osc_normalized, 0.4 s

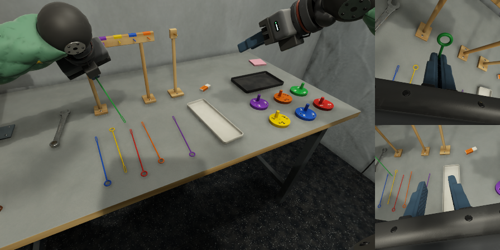R 548 -348 1111, 75 29 -60, 33 -94 -5, 36. L 731 35 1016, 67 -3 -74, 23 -94 24, 3. Camera 139 -33 1271, 72 -27 -64, -35 -94 0

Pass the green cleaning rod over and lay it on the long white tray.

[0.026, 0.182, -0.112, -0.139, 0.099, 0.110, 0.34, -0.100, -0.182, -0.052, -0.159, 0.231, 0.052, 1.00]
